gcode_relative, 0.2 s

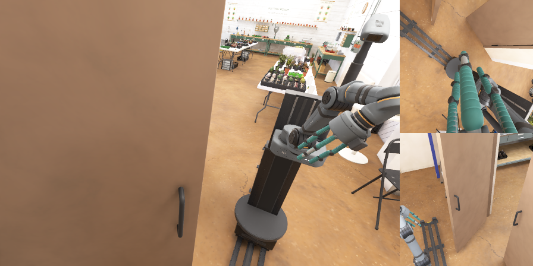R 500 7 1227, -10 -46 -88, 6 -89 46, 59. Base. Camera 1205 -145 1642, -79 -32 -52, -42 91 8

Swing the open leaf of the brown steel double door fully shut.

G91 G1 X14.2 Y-16.7 Z-2.4 A-7.9 B1.5 C1.5 S18.9
